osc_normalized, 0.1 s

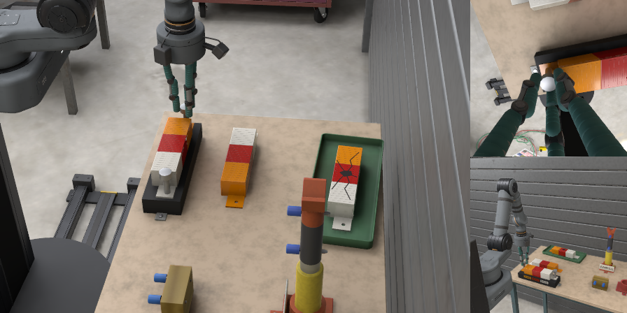R 439 60 97, -1 0 -100, 53 -85 -1, 24. Base. Camera 771 -1343 1084, -12 78 -62, 99 14 -2

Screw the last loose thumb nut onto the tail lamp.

[0.000, 0.000, 0.000, 0.000, 0.000, 0.224, 0.46, 0.000, 0.000, 0.000]
